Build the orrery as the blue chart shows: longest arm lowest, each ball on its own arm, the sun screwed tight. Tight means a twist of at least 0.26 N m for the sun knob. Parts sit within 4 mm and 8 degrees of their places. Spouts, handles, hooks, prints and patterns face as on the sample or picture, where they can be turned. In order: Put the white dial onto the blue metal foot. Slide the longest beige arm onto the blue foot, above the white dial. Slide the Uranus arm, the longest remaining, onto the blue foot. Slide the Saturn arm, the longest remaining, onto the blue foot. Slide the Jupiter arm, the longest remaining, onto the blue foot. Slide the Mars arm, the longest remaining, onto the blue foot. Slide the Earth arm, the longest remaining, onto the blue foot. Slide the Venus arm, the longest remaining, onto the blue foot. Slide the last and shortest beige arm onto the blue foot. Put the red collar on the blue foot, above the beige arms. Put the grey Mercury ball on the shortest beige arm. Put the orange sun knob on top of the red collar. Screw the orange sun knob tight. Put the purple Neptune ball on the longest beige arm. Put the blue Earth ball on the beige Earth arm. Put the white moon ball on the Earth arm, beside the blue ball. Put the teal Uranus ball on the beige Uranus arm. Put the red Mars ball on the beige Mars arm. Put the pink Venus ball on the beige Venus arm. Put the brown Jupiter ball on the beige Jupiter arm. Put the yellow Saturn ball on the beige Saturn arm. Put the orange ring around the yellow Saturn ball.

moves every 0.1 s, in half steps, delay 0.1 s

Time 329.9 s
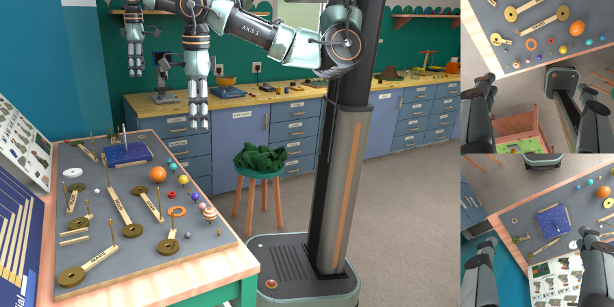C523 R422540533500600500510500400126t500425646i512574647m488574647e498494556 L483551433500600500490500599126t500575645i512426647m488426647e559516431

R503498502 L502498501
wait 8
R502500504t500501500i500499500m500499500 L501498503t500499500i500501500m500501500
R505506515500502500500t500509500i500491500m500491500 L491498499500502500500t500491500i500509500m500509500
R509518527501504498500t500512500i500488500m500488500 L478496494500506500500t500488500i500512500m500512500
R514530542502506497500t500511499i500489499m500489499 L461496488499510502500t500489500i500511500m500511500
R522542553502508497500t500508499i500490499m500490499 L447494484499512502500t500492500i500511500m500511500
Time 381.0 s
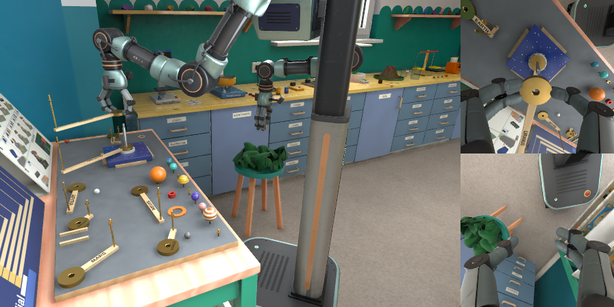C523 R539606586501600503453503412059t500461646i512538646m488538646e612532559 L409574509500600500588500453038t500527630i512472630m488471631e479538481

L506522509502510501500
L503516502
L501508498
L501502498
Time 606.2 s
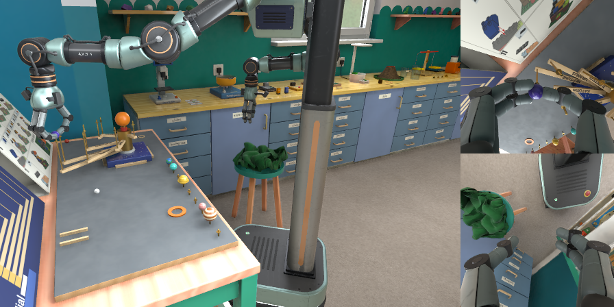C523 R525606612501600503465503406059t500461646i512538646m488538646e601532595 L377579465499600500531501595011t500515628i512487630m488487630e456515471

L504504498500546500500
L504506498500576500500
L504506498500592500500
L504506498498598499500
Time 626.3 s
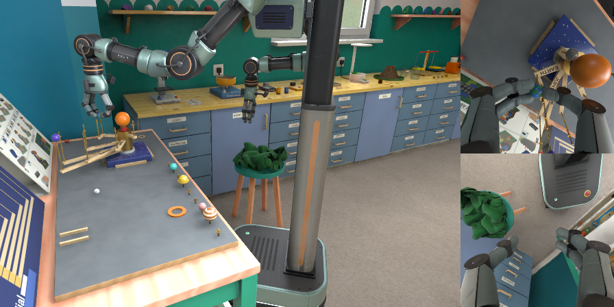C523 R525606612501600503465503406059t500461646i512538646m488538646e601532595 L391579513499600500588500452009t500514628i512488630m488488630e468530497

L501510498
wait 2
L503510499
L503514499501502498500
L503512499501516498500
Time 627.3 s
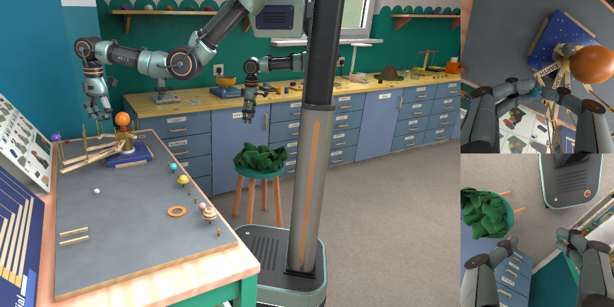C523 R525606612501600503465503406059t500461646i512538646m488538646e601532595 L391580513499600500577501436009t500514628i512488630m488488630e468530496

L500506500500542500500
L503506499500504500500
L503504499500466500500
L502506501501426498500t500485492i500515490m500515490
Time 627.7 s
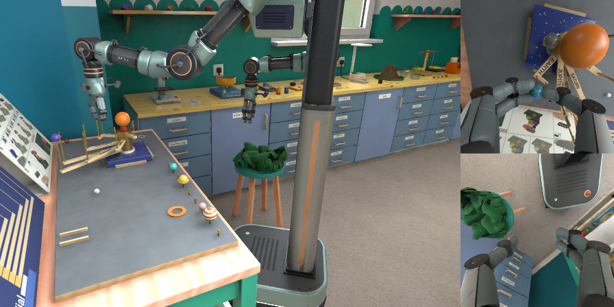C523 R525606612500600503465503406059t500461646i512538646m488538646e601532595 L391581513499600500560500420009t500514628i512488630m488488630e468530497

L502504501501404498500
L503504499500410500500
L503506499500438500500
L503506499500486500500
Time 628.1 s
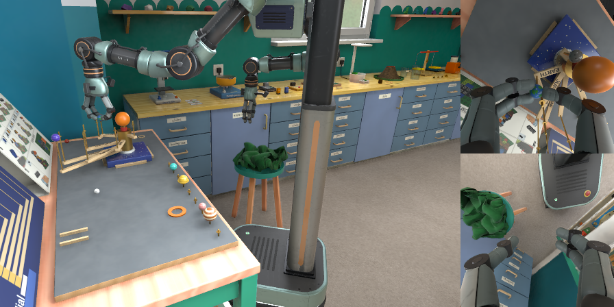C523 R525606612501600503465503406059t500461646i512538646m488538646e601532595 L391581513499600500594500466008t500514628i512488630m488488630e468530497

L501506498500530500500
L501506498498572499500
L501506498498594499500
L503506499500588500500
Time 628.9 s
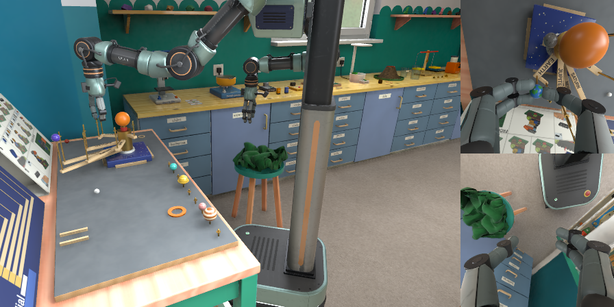C523 R525606612501600503465503406059t500461646i512538646m488538646e601532595 L391581513500600500552500415008t500514628i512488630m488489630e468529497

hold
L503510499
L503512499500498500500
L503514499500480500500
L503514499500454500500t500486493
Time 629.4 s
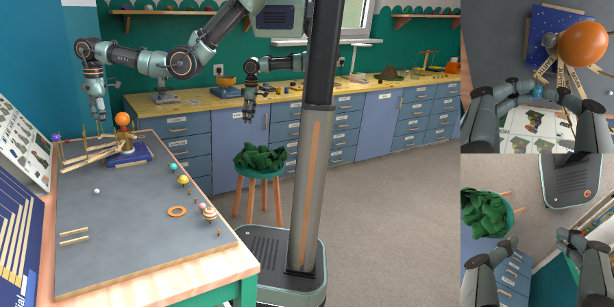C523 R525606612500600503465503406059t500461646i512538646m488538646e601532595 L391581513499600500556500417008t500514627i512489629m488489630e468530497

L503514499501424498500
L503514499501406498500
L503512499499412497500
L503514499499432497500
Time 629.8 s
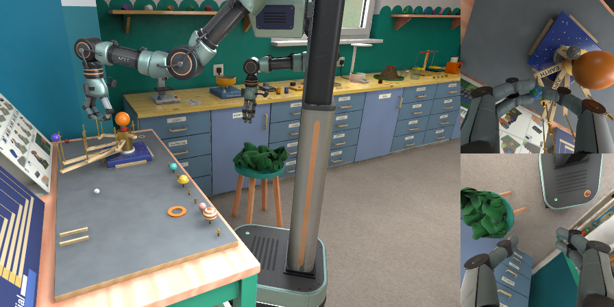C523 R525606612500600503465503406059t500461646i512538646m488538646e601532595 L391581513499600500589501454008t500514627i512489629m488489629e468530496

L503514499501462498500
L503512499500484500500
hold
hold
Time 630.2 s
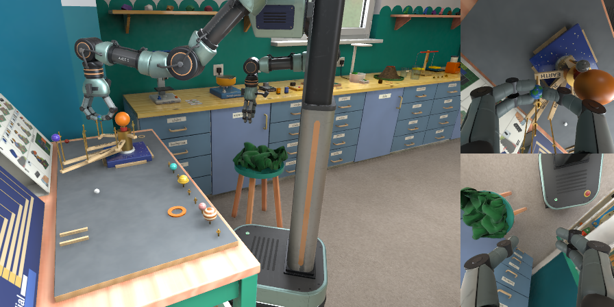C523 R525606612500600503465503406059t500461646i512538646m488538646e601532595 L391581513499600500597501476008t500514627i512489629m488489629e468530496

L503512499499500497500t500489496i500511493m500511494
Lt500496499i500504498m500504498
Lt500501500i500499500m500499500
Lt500502500i500498500m500498500
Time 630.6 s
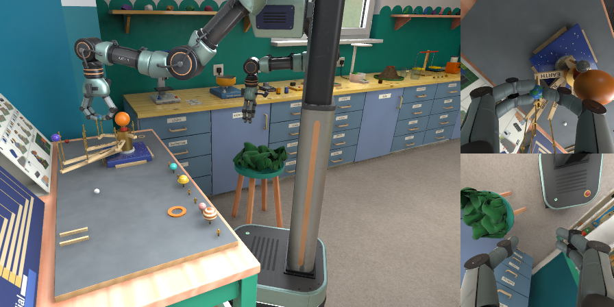C523 R525606612500600503465503406059t500461646i512538646m488538646e601532595 L391581513499600500597501476009t500515627i512489629m488488629e468530497

Lt500503500i500497500m500497500
Lt500503500i500497500m500497500
hold
hold
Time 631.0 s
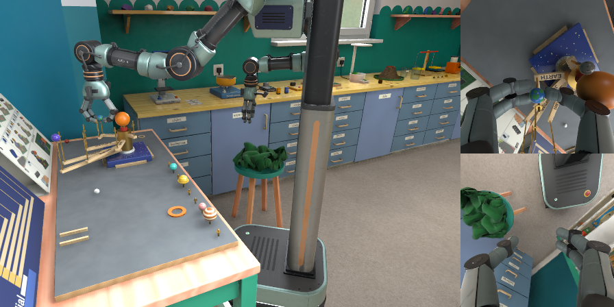C523 R524606612501600503465503406059t500461646i512538646m488538646e601532595 L391583513500600500597500476016t500518627i512485629m488485629e468530497

hold
hold
Lt500502501
L503492499
L503482499
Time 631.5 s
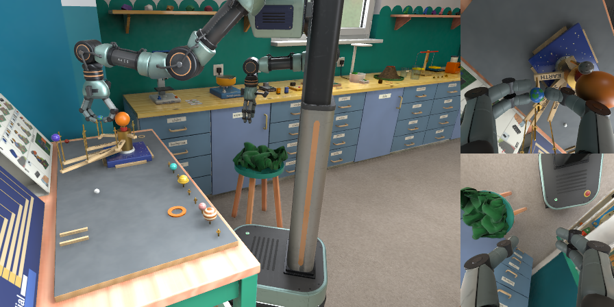C523 R525606612501600503465503406059t500461646i512538646m488538646e601532595 L391583513500600500597500476018t500519627i512485629m488484629e468530497

L503476499i500499500m500499500
L503474499t500499501i500498501m500498501
L503474495t500499501i500497501m500498501
L503472488500498500500i500498501m500498501
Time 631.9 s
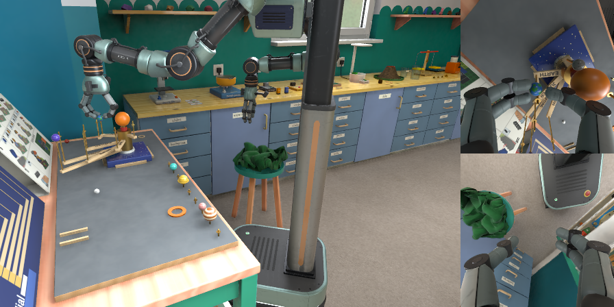C523 R525606612501600503465503406059t500461646i512538646m488538646e601532595 L391578513500600500597500476019t500519628i512483630m488483630e468530497

L508470467500496500500t500500501
L515470448500492500500t500500501i500499501
L518476443500492500500t500498500i500501500m500502500
L516484451500492500500t500498500i500502500
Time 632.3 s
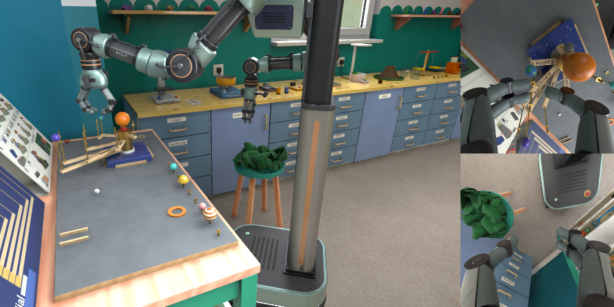C523 R525606612501600503465503406059t500461646i512538646m488538646e601532595 L393573506500600500598500480020t500519629i512482630m488482630e469531493

L511490462500494500500t500497499
L511492462500494500500t500501500i500500501m500500501
L516490447500492500500t500500501i500500501
L522490426500488500500
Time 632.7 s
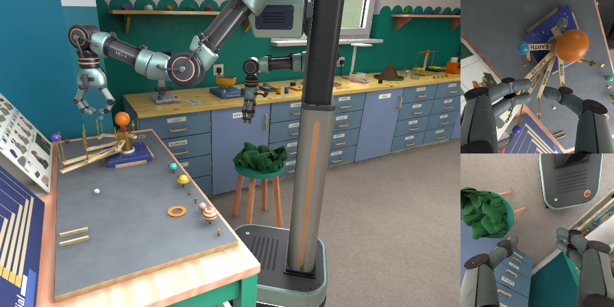C523 R525606612501600503465503406059t500461646i512538646m488538646e601532595 L395571497499600500599500484017t500518629i512483631m488483631e471533485

L527496406501486498500
L529502396500484500500
L529512391500484500500
L530520397500484500500
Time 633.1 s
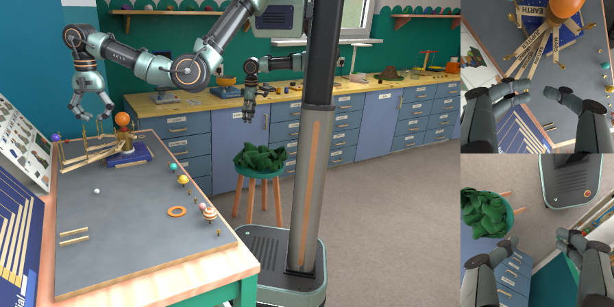C523 R525606612501600503465503406059t500461646i512538646m488538646e601532595 L401571476500600500600500496017t500517630i512483631m488483631e477534465

L526522411500486500500
L520520433500490500500
L515516453500494500500
L510514469500496500500
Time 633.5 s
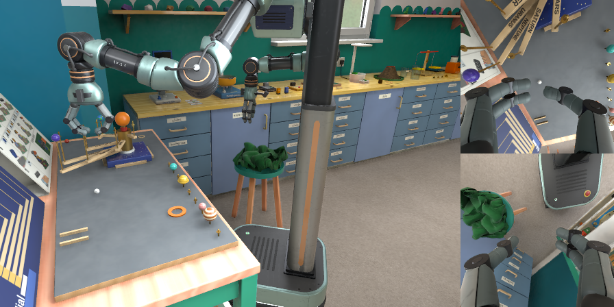C523 R525606612501600503465503406059t500461646i512538646m488538646e601532595 L405575461500600500600500503017t500517630i512483631m488483631e482532453

L511520467500494500500
L513532459500492500500
L515556453500492500500
L515578453500494500500
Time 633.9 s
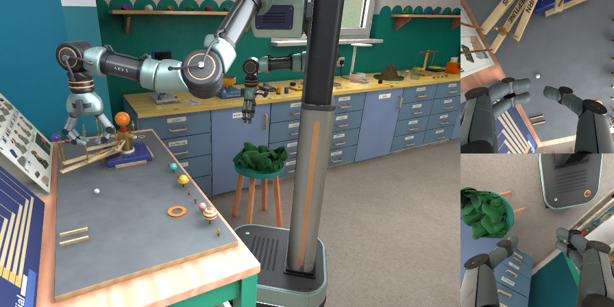C523 R525606612501600503465503406059t500461646i512538646m488538646e601532595 L407581454500600500600500508017t500517630i512483631m488483631e485531447

L511588467500496500500
L508580484
L502558497499498502500
L503536499
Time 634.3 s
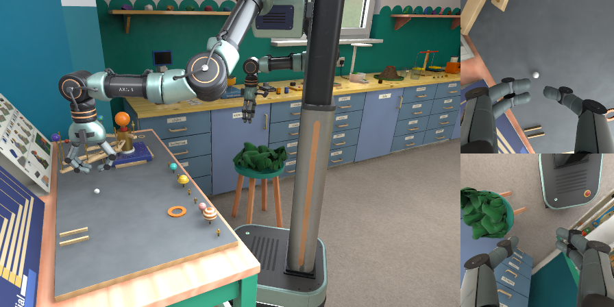C523 R525606612501600504465503406059t500461646i512538646m488538646e601532595 L409598447501600500599499510017t500517630i512483631m488483631e487532448

L502518501
L502508501
hold
hold
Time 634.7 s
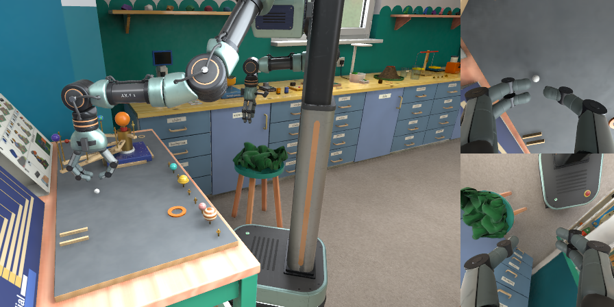C523 R525606612501600503465503406059t500461646i512538646m488538646e601532595 L408603447500600500599500511017t500517630i512483631m488483631e487533450

L502498501
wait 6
L501504503
L502514501
L500528500
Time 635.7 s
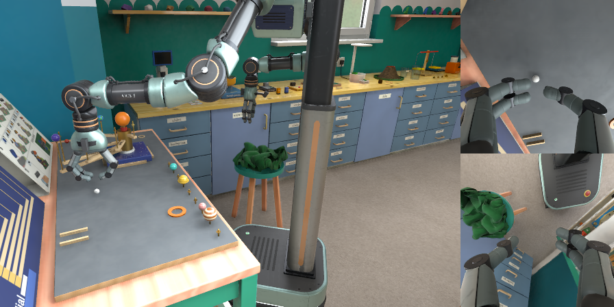C523 R525606612501600503465503406059t500461646i512538646m488538646e601532595 L408604448500600500599500511017t500517630i512483631m488483631e487534451

L500536500
L502536501
L502528501
L502518501
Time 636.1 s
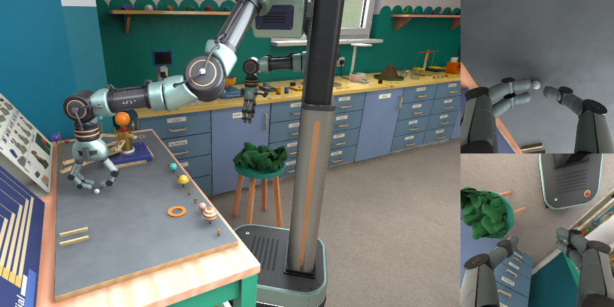C523 R525606612501600503465503406059t500461646i512538646m488538646e601532595 L408610447500600500599500511017t500517630i512483631m488483631e486534453

L502512501
hold
L502500501
hold
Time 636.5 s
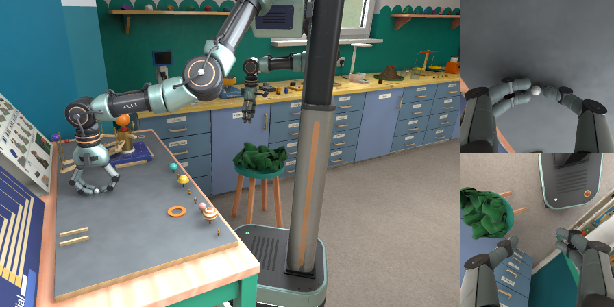C523 R525606612501600503465503406059t500461646i512538646m488538646e601532595 L408613448500600500599500511017t500517630i512483631m488483631e485535454

Lt500495500i500506500m500506500
hold
Lt500495499i500506499m500506499
Lt500496499i500506499m500506499
Lt500497500i500505500m500506500
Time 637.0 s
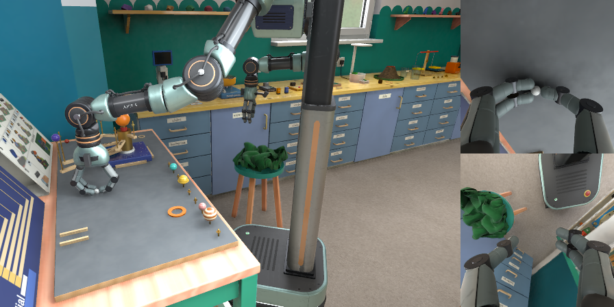C523 R525606612501600503465503406059t500461646i512538646m488538646e601532595 L408613448500600500599500511007t500513630i512489631m488488631e485535454

Lt500502500i500505500m500500499
Lt500500499i500500499m500501499
Lt500498498i500501499m500502499
Li500500499m500502499
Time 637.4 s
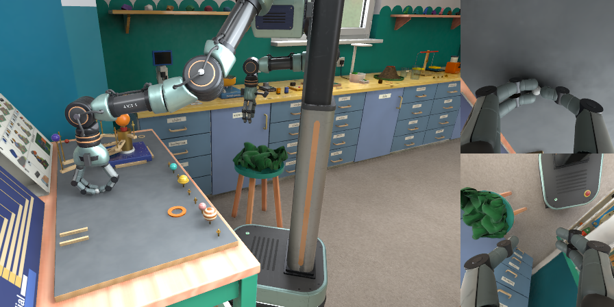C523 R525606612501600503465503406059t500461646i512538646m488538646e601532595 L408613448500600500599500511004t500513630i512493631m488491631e485535454

hold
Li500501499m500502499
hold
hold
L502490501
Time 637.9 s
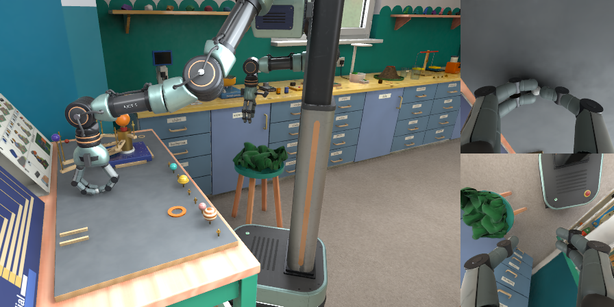C523 R525606612501600503465503406059t500461646i512538646m488538646e601532595 L408613448500600500599500511003t500512629i512492630m488491630e485535454

L502480501
L501464498
L502446501i500501500
L500424504
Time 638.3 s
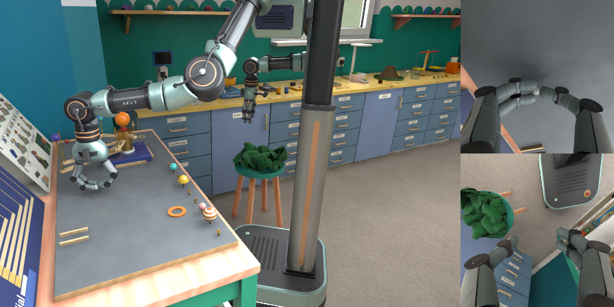C523 R525606612501600503465503406059t500461646i512538646m488538646e601532595 L408609447500600500599500511003t500512629i512492630m488491630e486534453

L498406511
L494398525500498500500m500503499
L493404538500494500500
L489422545500494500500
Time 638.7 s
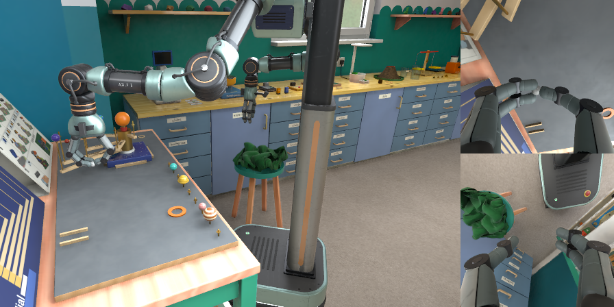C523 R525606612501600504465504406059t500461646i512538646m488538646e601532595 L407590451499600500599501512003t500512629i512493630m488491631e487532448

L490444543501494498500
L493466535501496498500
L494478529500496500500
L491476534500496500500
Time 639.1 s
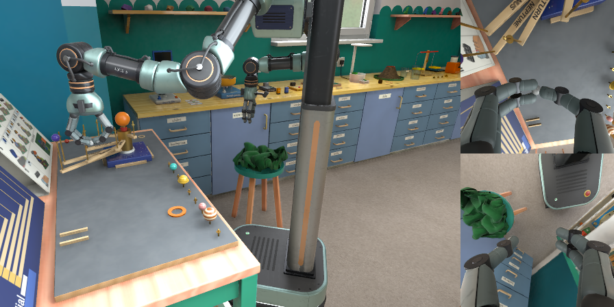C523 R525606612501600503465503406059t500461646i512538646m488538646e601532595 L405580459500600500599500516003t500512629i512492630m488492631e484532451

L488470551500494500500
L482464571500492500500
L478462590500488500500
L473464598500488500500
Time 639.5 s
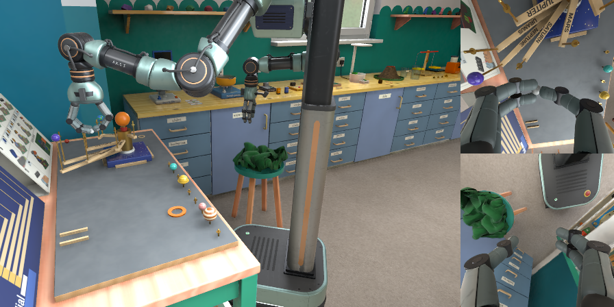C523 R525606612501600504465504406059t500461646i512538646m488538646e601532595 L402575470500600500598500520003t500512629i512492630m488492631e479533458

L471470604500488500500
L472480603500488500500
L473488601500486500500
L477494591500488500500
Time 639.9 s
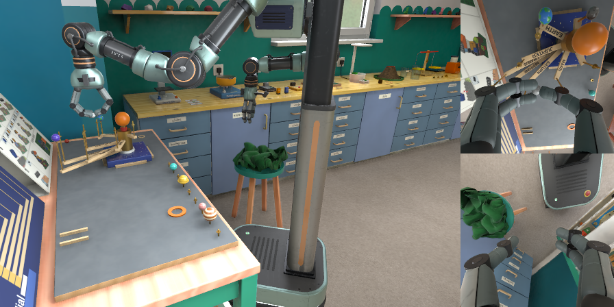C523 R525606612501600503465503406059t500461646i512538646m488538646e601532595 L395569494500600500595500531003t500512629i512492630m488492631e470532481

L480496579499490502500
L486498557499494502500t500498500m500503498
L493500535501496503500
L496502514502498501500
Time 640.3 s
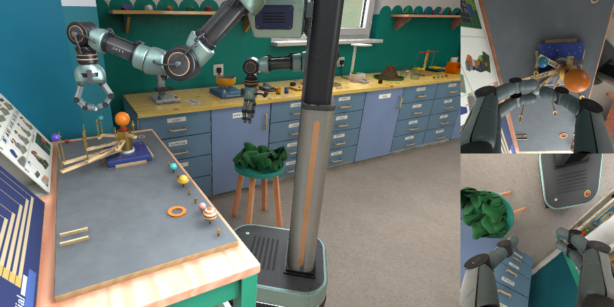C523 R525606612501600503465503406059t500461646i512538646m488538646e601532595 L391569506500600499594500535002t500512629i512492630m488492631e467530491

L500504504
hold
L503502499
hold
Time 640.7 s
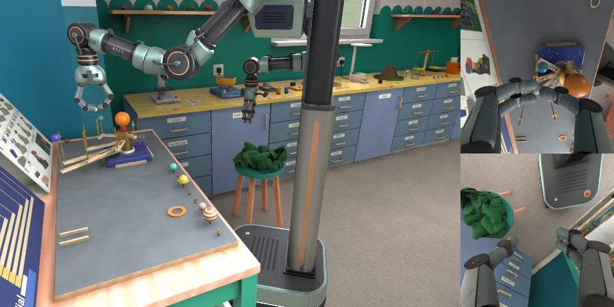C523 R525606612501600503465503406059t500461646i512538646m488538646e601532595 L391570507500600500593500536002t500512629i512492630m488492631e467529492

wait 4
L501498498
hold
hold
L503498499
hold
L503500499
L501508498500498500500
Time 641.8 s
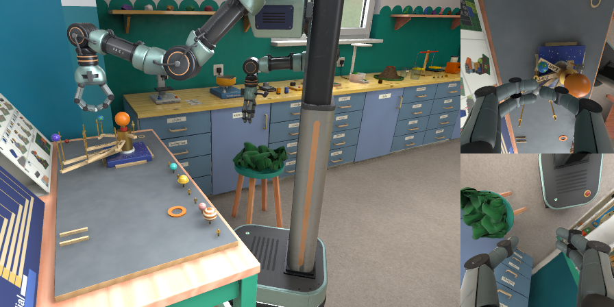C523 R525606612501600503465503406059t500461646i512538646m488538646e601532595 L391570507500600500593500536002t500512629i512492630m488492631e467529492

L501520498500496500500
L501528498
L500530500
L500524500
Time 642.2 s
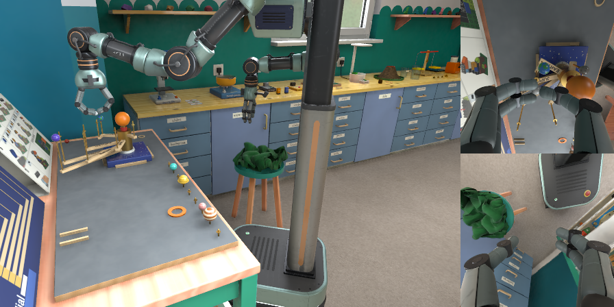C523 R525606612501600503465503406059t500461646i512538646m488538646e601532595 L391574506500600500593500537002t500512629i512492630m488492631e468530492

L502518501
hold
L503502499
hold
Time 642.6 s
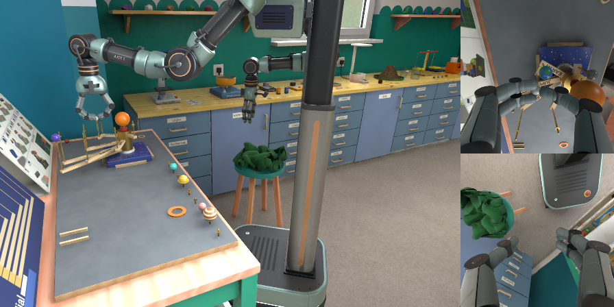C523 R525606612501600503465503406059t500461646i512538646m488538646e601532595 L390578507500600500593500537002t500511629i512492630m488492630e468530492

hold
Lt500497498i500502499
hold
hold
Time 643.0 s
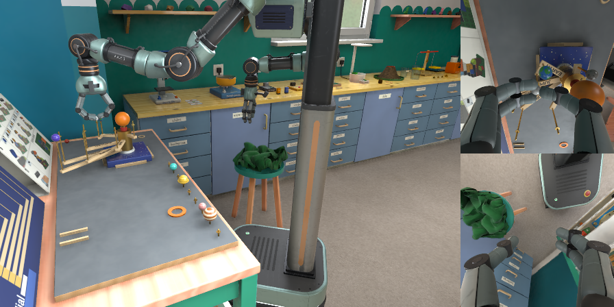C523 R525606612501600503465503406059t500461646i512538646m488538646e601532595 L390578507500600500593500537002t500511629i512492630m488492630e468530492

L503502499t500496498i500503499
L503504499
L503506499
L503508499500508500500t500495498i500504499m500504498
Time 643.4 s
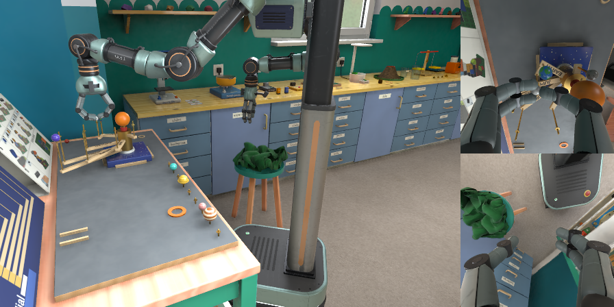C523 R525606612501600503465503406059t500461646i512538646m488538646e601532595 L390578507500600500593500537002t500511629i512493630m488492630e468530492

L503506499500518500500
L504506498498524499500t500494497i500504498m500505498
L504506498498522499500
L504506498500496500500
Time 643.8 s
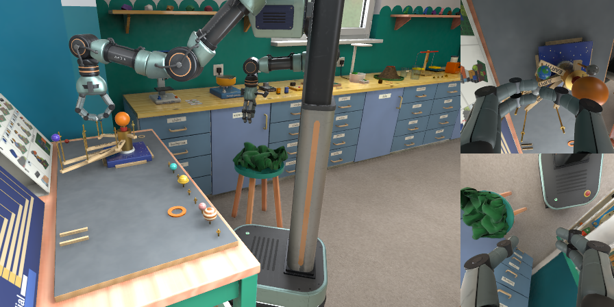C523 R525606612501600503465503406059t500461646i512538646m488538646e601532595 L390578507499600500597501526001t500511629i512493629m488492630e468530492

L503506499501470498500
L503504499501454498500
L503504499500456500500
L503504499500488500500
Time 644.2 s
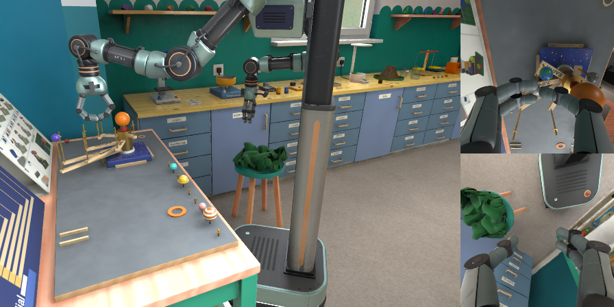C523 R525606612501600503465503406059t500461646i512538646m488538646e601532595 L390579507500600500590500545001t500511629i512493629m488493630e468530492

L504504498500524500500
L502504497500544500500
L502504497500542500500
L504504498500512500500
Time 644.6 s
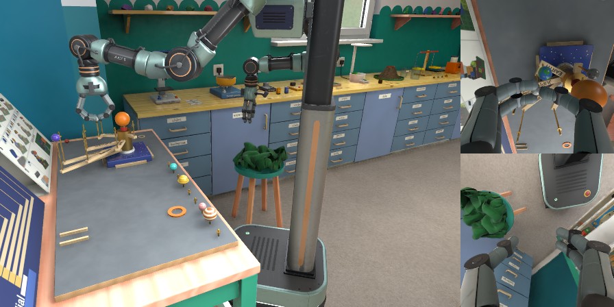C523 R525606612501600503465503406059t500461646i512538646m488538646e601532595 L390579507499600500595501531001t500511629i512493629m488493630e468530492

L503504499500476500500
L503504499501456498500
L503504499501454498500
L503504499500470500500
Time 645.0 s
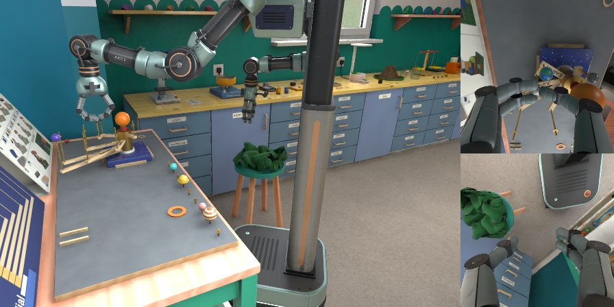C523 R525606612501600503465503406059t500461646i512538646m488538646e601532595 L390579507500600500589500545001t500511629i512493629m488493630e468530492

L503504499498486499500
hold
hold
hold
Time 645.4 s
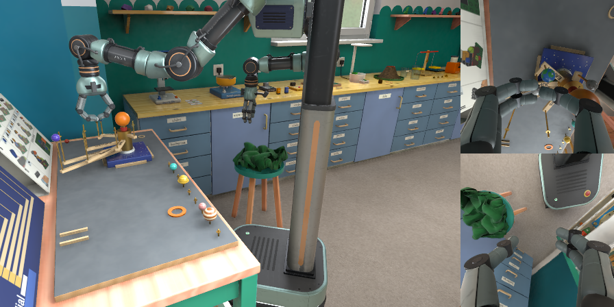C523 R525606612501600503465503406059t500461646i512538646m488538646e601532595 L390579507500600500585500553001t500511629i512493629m488493630e468530492

L504506498500504500500
L504506498500520500500
L504506498500538500500
L502506497500546500500
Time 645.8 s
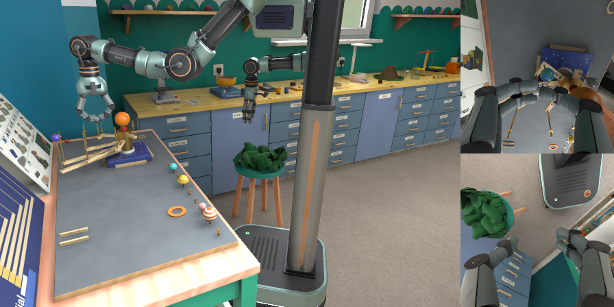C523 R525606612501600503465503406059t500461646i512538646m488538646e601532595 L390579507499600500589501546001t500511629i512493629m488493630e468530492

L502506497501542498500
L504506498501506498500
L503506499500468500500
L503506499500444500500
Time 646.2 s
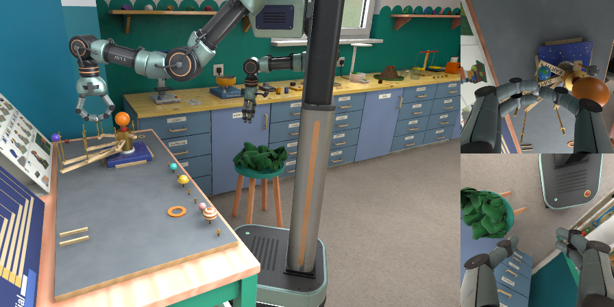C523 R525606612501600503465503406059t500461646i512538646m488538646e601532595 L390579507500600500595500532001t500511629i512493629m488493630e468530492

L503506499500446500500
L504506498501484498500
L504506498500530500500
L502506497498556499500
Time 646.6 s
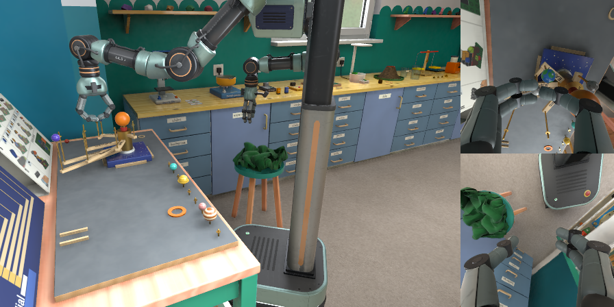C523 R525606612501600503465503406059t500461646i512538646m488538646e601532595 L390579507499600500586500551001t500511629i512493629m488493630e468530492

L504506498498554499500
L504506498501514498500
L504506498501470498500
L503506499500442500500
